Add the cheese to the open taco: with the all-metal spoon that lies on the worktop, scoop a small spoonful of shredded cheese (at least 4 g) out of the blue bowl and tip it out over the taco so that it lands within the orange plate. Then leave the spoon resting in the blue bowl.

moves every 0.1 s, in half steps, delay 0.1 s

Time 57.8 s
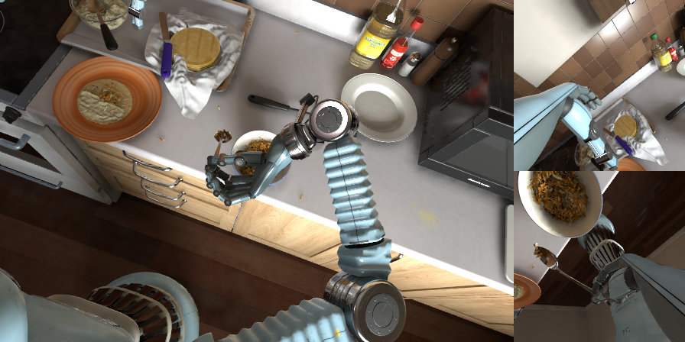C565 R507646312404506526492585449000t515580626i524592627m506592627r489589621l473592606e563627250 L477600369500600500468500405108t516477626i525345627m506345627r489344622l472344603e402597330

R592514466
R574536473504500499500
R552558483510500498500
R529568491512500498500
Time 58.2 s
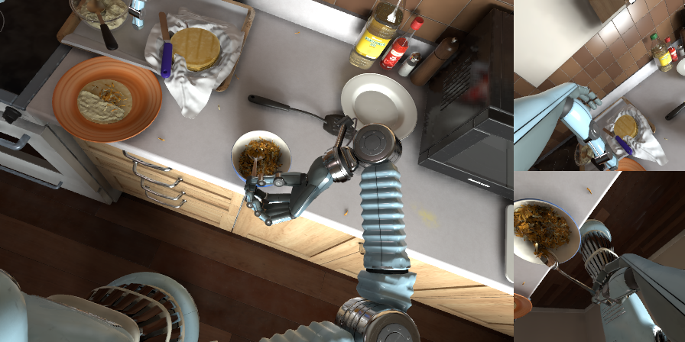C565 R524651306404506526492586450000t515580626i524592627m506592627r489589621l473592606e566626240 L477600369500600500468500405108t516477626i525345627m506345627r489344622l472344603e402597330

R516566497514500498500
R506558501513500496500e502512477
R503550504513500496500
R501542504514500498500
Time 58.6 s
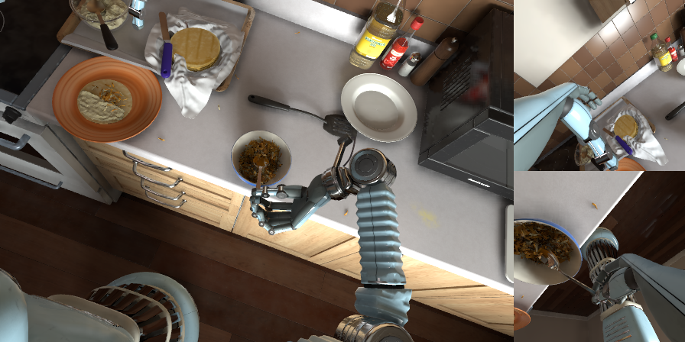C565 R528665305403505526493591459000t515580626i524592627m506592627r489589621l473592606e567630234 L477600369500600500468500405108t516477626i525345627m506345627r489344622l472344603e402597330

R499534504512502498500
R499518504
R500504500502500498500
R500500500
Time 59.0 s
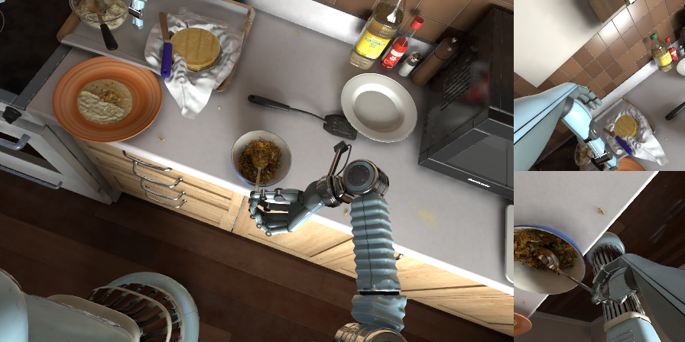C565 R529673306404504527495594466000t515580626i524592627m506592627r489589621l473592606e567633231 L477600369500600500468500405108t516477626i525345627m506345627r489344622l472344603e402597330

hold
hold
hold
hold
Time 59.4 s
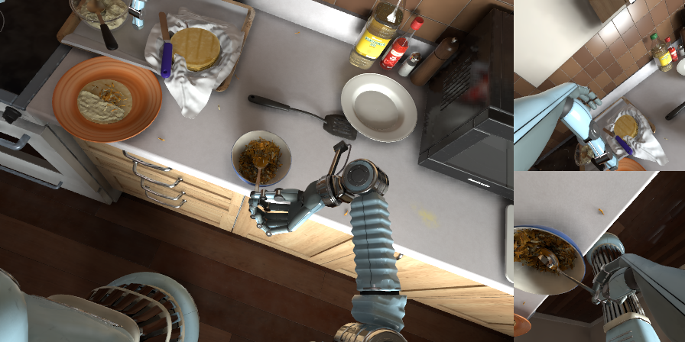C565 R529673306404505526495594466000t515580626i524592627m506592627r489589621l473592606e567633231 L477600369500600500468500405108t516477626i525345627m506345627r489344622l472344603e402597330

hold
hold
hold
hold
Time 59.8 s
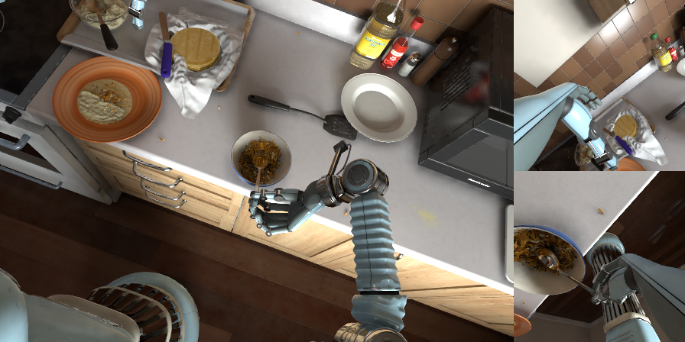C565 R529673306404505526495594466000t515580626i524592627m506592627r489589621l473592606e567633231 L477600369500600500468500405108t516477626i525345627m506345627r489344622l472344603e402597330

hold
hold
hold
hold
hold
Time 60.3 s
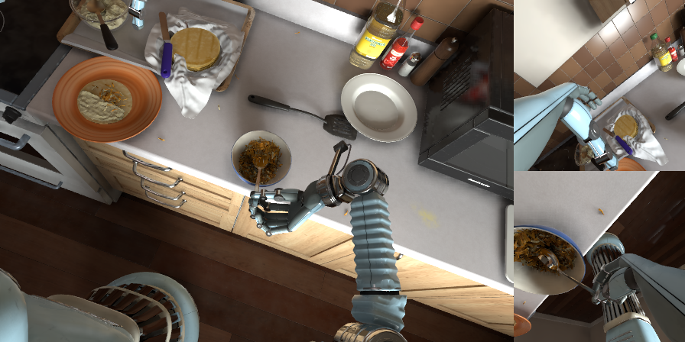C565 R529673306404505526495594466000t515580626i524592627m506592627r489589621l473592606e567633231 L477600369500600500468500405108t516477626i525345627m506345627r489344622l472344603e402597330

hold
hold
hold
hold
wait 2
